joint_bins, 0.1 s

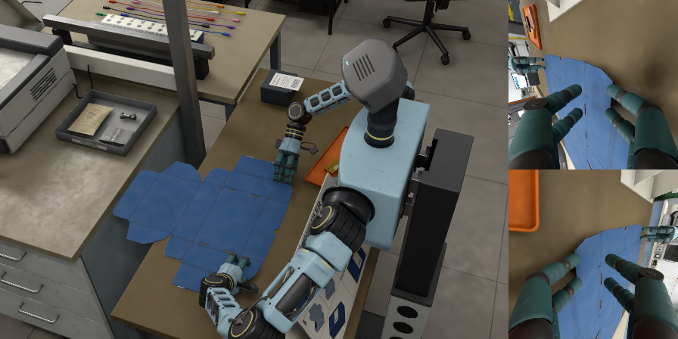R joints 26 66 -62 88 128 -56 -106, 378 -232 38, -3 78 -63, -2 63 78, 31, tips 19 -24 132, 19 23 131, -19 23 131, -19 -24 131. L joints 40 65 -84 101 127 -35 -95, 365 147 37, 3 -78 -63, -2 63 -78, 31, tips 19 25 131, 19 -23 131, -19 -23 131, -19 25 131. Torso joints 774. Base. Camera -106 1017 1491, 29 -62 -72, -92 -39 -4

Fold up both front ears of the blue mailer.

129 130 129 132 128 128 131 35 128 128 128 128 128 128 128 128 128 128 128 128 130 130 128 132 126 128 132 36 128 128 128 128 128 128 128 128 128 128 128 128 128 128 128 128
